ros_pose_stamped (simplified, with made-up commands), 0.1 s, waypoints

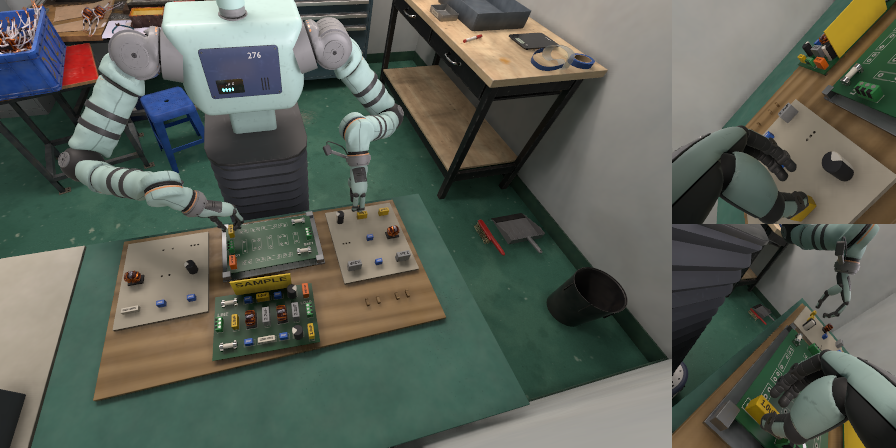R 356 -105 70, 2 2 -100, 2 100 2, 16, tips 13 24 105, 20 53 105, 6 53 105. L 359 246 89, -1 -1 -100, -100 0 1, 22, tips 13 -22 104, 20 -56 105, 5 -57 105. Base. Camera 897 32 757, -57 17 -80, 23 97 5
right_pose: {position: {x: 0.3558, y: -0.1045, z: 0.0698}, orientation: {x: 0.012, y: 1.000, z: 0.011, w: 0.012}}
right_gripper: {position: 0.0161}
right_thumb: {thumb_x: 0.0131, thumb_y: 0.0245, thumb_z: 0.1046}
right_index: {index_x: 0.0202, index_y: 0.0533, index_z: 0.1054}
right_middle: {middle_x: 0.0060, middle_y: 0.0531, middle_z: 0.1050}
left_pose: {position: {x: 0.3592, y: 0.2462, z: 0.0892}, orientation: {x: 0.707, y: -0.707, z: 0.001, w: 0.006}}
left_gripper: {position: 0.0217}
left_thumb: {thumb_x: 0.0130, thumb_y: -0.0222, thumb_z: 0.1042}
left_index: {index_x: 0.0200, index_y: -0.0564, index_z: 0.1052}
left_middle: {middle_x: 0.0053, middle_y: -0.0565, middle_z: 0.1052}
base: {forward: 0.0000, left: 0.0000, turn_left: 0.000}

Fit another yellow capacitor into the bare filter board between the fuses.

right_pose: {position: {x: 0.3957, y: -0.1294, z: 0.0853}, orientation: {x: 0.192, y: 0.981, z: 0.008, w: 0.009}}
right_gripper: {position: 0.0189}
right_thumb: {thumb_x: 0.0132, thumb_y: 0.0240, thumb_z: 0.1046}
right_index: {index_x: 0.0202, index_y: 0.0547, index_z: 0.1054}
right_middle: {middle_x: 0.0060, middle_y: 0.0544, middle_z: 0.1051}
left_pose: {position: {x: 0.3628, y: 0.3355, z: 0.0701}, orientation: {x: 0.713, y: -0.701, z: 0.000, w: 0.002}}
left_gripper: {position: 0.0213}
left_thumb: {thumb_x: 0.0129, thumb_y: -0.0219, thumb_z: 0.1042}
left_index: {index_x: 0.0199, index_y: -0.0567, index_z: 0.1058}
left_middle: {middle_x: 0.0053, middle_y: -0.0566, middle_z: 0.1051}
base: {forward: 0.0002, left: 0.0008, turn_left: 0.001}
